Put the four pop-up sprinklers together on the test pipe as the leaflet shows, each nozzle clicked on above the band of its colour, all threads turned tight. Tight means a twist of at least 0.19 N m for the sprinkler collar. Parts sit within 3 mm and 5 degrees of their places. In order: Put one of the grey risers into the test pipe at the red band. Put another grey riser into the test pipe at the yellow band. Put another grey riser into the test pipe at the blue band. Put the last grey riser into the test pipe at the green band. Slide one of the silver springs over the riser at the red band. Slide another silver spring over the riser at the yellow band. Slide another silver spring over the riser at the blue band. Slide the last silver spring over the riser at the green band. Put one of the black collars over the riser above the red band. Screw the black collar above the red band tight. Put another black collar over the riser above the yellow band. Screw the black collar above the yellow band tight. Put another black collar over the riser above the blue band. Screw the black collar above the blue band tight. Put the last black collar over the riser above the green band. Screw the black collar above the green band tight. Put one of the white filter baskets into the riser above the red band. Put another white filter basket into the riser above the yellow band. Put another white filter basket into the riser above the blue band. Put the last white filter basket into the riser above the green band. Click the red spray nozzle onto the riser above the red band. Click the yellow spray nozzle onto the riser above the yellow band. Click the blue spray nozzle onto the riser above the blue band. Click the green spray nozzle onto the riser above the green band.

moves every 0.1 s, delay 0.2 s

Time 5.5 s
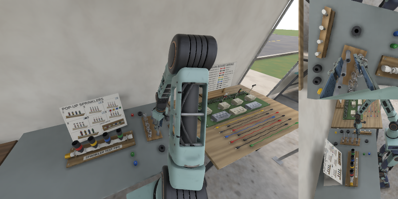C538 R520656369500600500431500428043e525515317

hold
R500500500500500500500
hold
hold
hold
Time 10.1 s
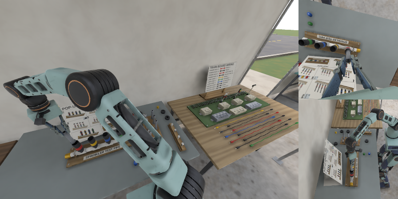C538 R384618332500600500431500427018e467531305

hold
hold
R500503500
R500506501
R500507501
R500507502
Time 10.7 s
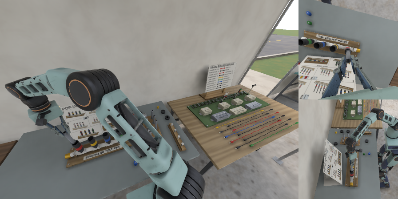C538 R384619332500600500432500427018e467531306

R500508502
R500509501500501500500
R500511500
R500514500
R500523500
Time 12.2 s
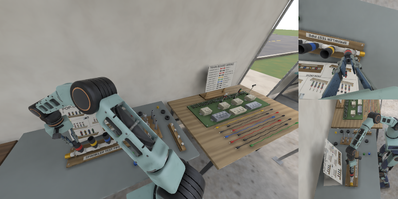C538 R384644333500600500431500427018e462539310

hold
hold
hold
hold
hold
R500496500
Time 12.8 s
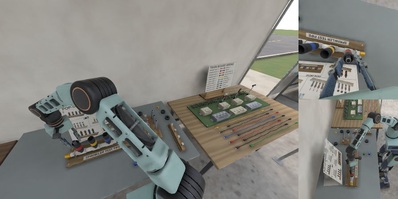C538 R384644333500600500431500427042e462539310

R500490500
R504483502
R511478505
R524482509
R538492514
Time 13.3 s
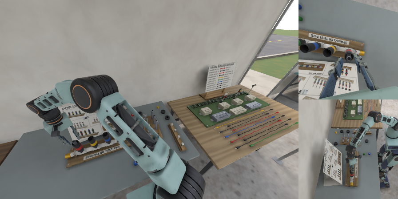C538 R386637334500600500431500427042e465535309

R546501517
R549504519500499499500
R549504518
R549503519
R549503519
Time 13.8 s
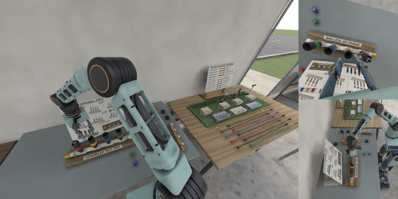C538 R410636343500600500432500427042e481523311

R549503519
R548503518
R549503519
R549503519
R549503519500499500500
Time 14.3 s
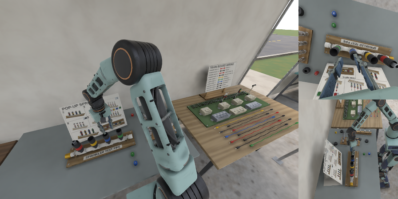C538 R435638352500600500432500427042e494517311

R549503519
R549504519500500499500
R550504519
R549503519e522497503
R549502519e522498503
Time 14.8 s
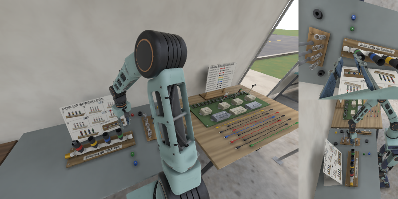C538 R465640364500600500433499426042e509513311

R548503519501499499500e520499503
R549504519e519501503
R549503519
R549503518
R548503518
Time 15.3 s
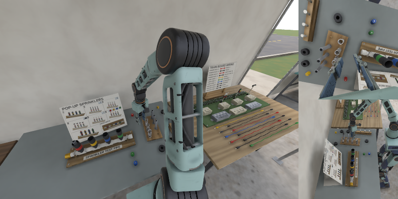C538 R492641374500600500433500425042e520513314

R546504518
R541505516
R530509511
R514514506
R505515502
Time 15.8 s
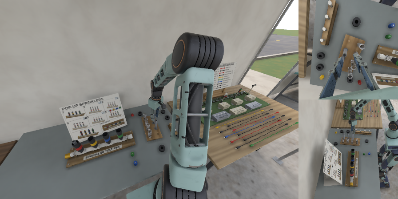C538 R515644382500600500433500425042e529516318

R500510501
hold
R500501499
hold
R500500500
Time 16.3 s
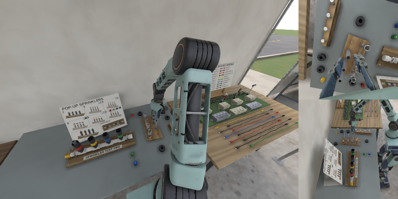C538 R516649383500600500433500426042e530518320

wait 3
R500503500500499500500
R500508501
R499513501
R499516501
R500513500
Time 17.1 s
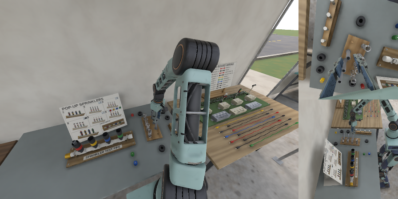C538 R516651383500600500434500425042e530519322

R500508500
R500504500
hold
hold
R500500500500500500470
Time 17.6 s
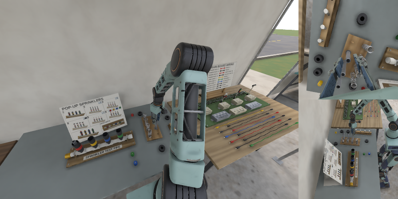C538 R516656383500600500434500425042e530521325

hold
hold
hold
hold
hold
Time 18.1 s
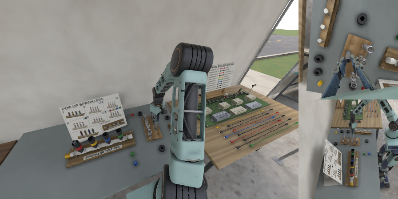C538 R516656383500600500434500425018e530521325

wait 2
R500493500
R500484500
R499470499
R497460498
R490454496
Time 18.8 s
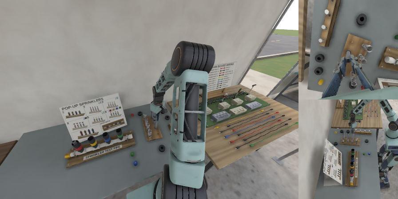C538 R516652383500600500434500425018e530518321

R481456492
R470463488
R462471486
R457479484
R454484482
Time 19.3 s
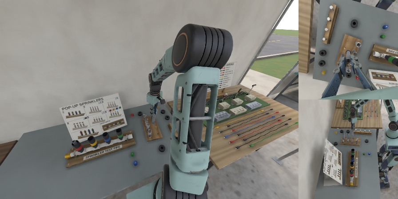C538 R506629379501600501434501425018e524509307

R454486481
R453487482
R454488482
R452489482
R452490481499500501500
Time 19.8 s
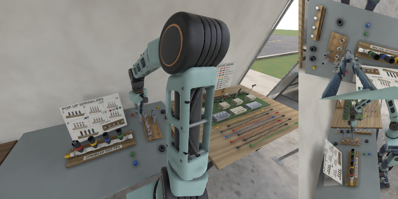C538 R480620369501600500434501425018e517507301

R452492481
R452494481
R452495481
R452497481
R453499482e483507510
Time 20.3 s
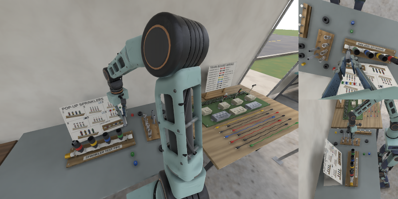C538 R454615359501600500434500425018e508508302

R451500481e481509511
R451501481
R451502480
R453502481
R454502482
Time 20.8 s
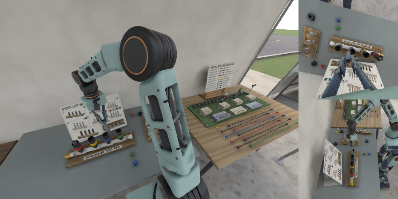C538 R427615349501600500434501425018e496514307

R458503484
R471508489
R484511494
R494509498
R498505499
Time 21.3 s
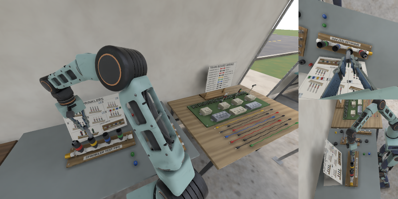C538 R406618341501600500434501425018e484521310

R500503500
hold
hold
hold
hold
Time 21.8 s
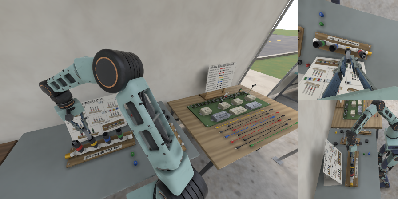C538 R405620340500600500434500425018e483522310

R501502500
R501505500
R501507501
R501509501
R500514500
R500519500
